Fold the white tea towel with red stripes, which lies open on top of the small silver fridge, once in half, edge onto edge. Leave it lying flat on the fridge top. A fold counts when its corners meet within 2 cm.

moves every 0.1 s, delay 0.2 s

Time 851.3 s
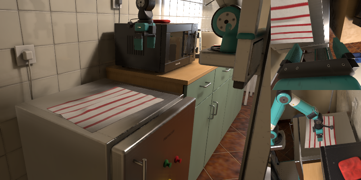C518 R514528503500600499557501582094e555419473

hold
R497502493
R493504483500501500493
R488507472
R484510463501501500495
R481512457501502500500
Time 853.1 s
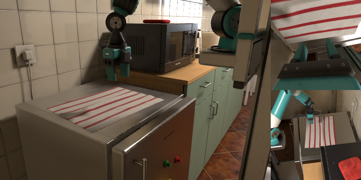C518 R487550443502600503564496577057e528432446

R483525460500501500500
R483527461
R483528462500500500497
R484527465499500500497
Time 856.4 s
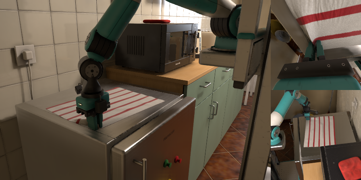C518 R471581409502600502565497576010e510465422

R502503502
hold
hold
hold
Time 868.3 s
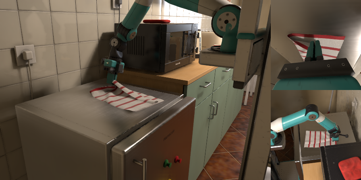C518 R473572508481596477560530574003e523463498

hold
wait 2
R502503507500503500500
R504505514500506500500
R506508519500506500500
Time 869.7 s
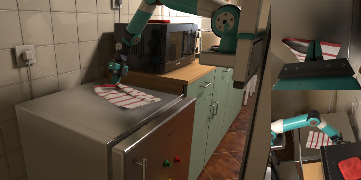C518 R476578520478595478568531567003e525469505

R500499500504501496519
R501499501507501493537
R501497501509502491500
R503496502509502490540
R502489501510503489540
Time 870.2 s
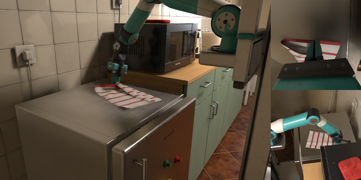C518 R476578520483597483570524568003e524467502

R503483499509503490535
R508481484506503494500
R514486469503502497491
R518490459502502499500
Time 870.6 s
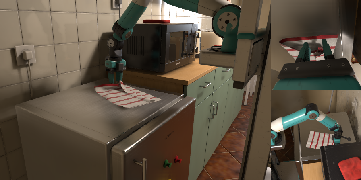C518 R478573520498600498575503566038e520463495

R519497457501502499492
R520505457500502499500
R519513460500502499491
R516515467
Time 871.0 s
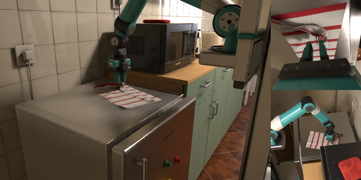C518 R485570502500600501577499564021e520453485

R510513478500501499500
R505508489
R501503496
hold
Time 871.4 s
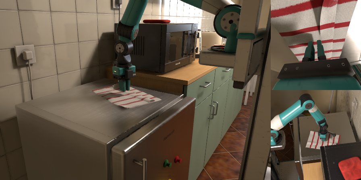C518 R491575491501600501579498562012e517453478

hold
hold
R500504501500501500500
R499511502500502501500
R499512503500502501500
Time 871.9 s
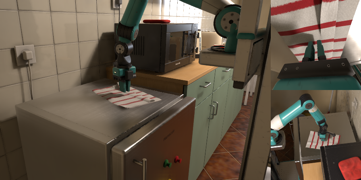C518 R491576490502600501579498562012e517453478

R499507502
R500502500
R500502499
hold
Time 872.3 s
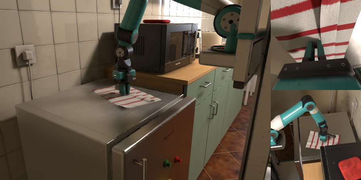C518 R491580491501600501580499560012e515456479

R500502500
R501502501500501500513
R502502501
R504501501500500500525
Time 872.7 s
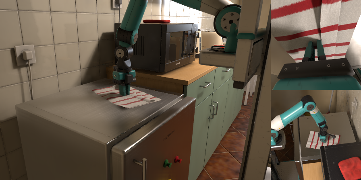C518 R491580490501600501580499560012e515457479

R504501501
R504501501502500498512
R504500501504500495500
R503499500505500493513
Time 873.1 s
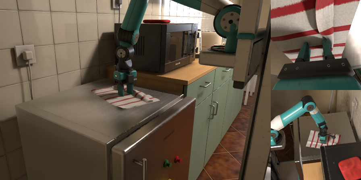C518 R492580491500600501580499560038e516457480

R503499500505500492500
R502500499505500493515
R502500499504500495500
R502502500503500497516
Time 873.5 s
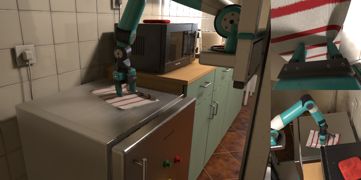C518 R493579491510599507580488559073e514457476

R504502501
R504503500500500499500
hold
hold
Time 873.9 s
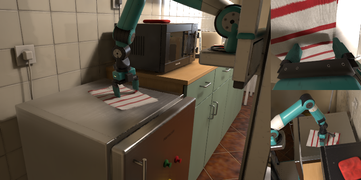C518 R494578491512599510579484559094e514456475

hold
R503490504499498501500
R504477507497497503500
R500463513496498505500
R493458517496500506500
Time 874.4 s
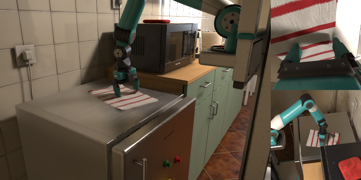C518 R495577492511599508579486560094e515455476

R487457524497500505500
R483462526497500503500
R484472523
R487482517
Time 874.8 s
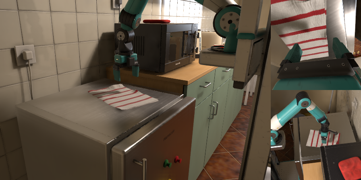C518 R492560499503600503579496561094e526442480

R492491510
R497497503500500501500
hold
hold
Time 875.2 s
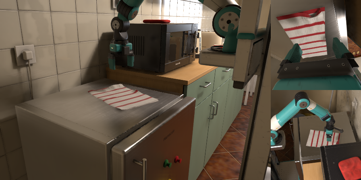C518 R487551506502600501579498561094e529440482

R494507506500500500494
R488514513500501500488
R484522518
R481527519499500501494
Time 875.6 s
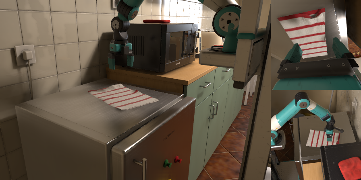C518 R486552508501600501579499561088e528442483

R481533519
R485533516500500501494
R489528512
R493519507
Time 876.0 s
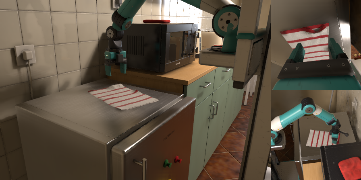C518 R479562515501600500579500561076e522454489

R497510503
hold
hold
hold
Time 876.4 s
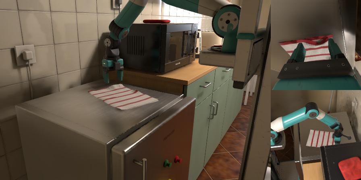C518 R475572519500600500579500561070e518463492

R500501500
R500508500
R500515500
R500517500
R500515500
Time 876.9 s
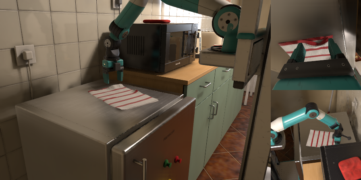C518 R475574519500600500579500561070e518464492

R500510500
R500506500
hold
R500502500
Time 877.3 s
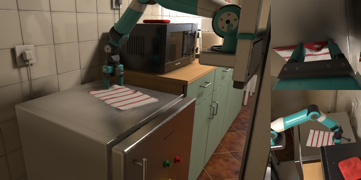C518 R475580519500600500579500561070e517469493

hold
R500502500500500500507
R501501501
R503501502500500500512
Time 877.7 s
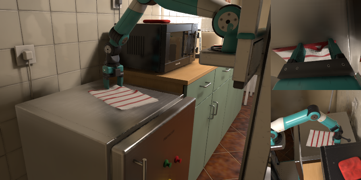C518 R475580519500600500579500561070e516469493

R503502502
R503502502500500500507
R504502502
R504501502
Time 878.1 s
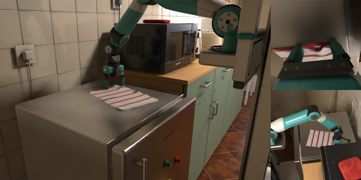C518 R476580520500600500579500561088e517469494

hold
R501502501
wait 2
R501490500501500499500
R502476498501500499503
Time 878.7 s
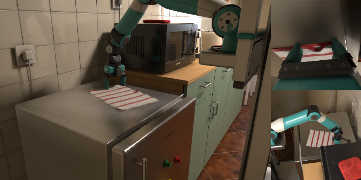C518 R477580521500600500579501561088e517469495

R505464492
R510459486
R513459480
R515462477
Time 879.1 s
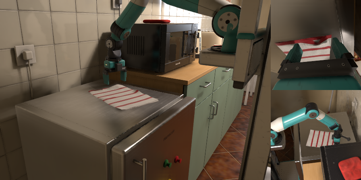C518 R478571519500600501579499561091e520461492

R518465473
R520468471500500500503
R517476474
R513485482
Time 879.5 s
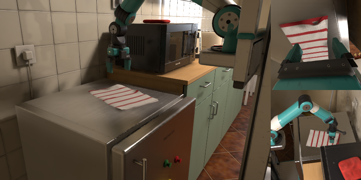C518 R484555510500600501579499561091e527444484

R506494491
R502498497
hold
R500500500
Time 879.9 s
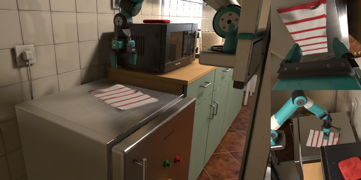C518 R490547501500600501579499561094e532436478

hold
hold
hold
hold
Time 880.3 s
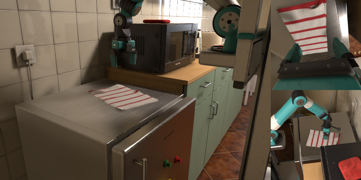C518 R490547501500600501579499561094e532436478

hold
hold
hold
hold
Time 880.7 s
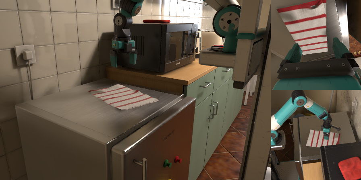C518 R490547501500600501579499561094e532436478

done
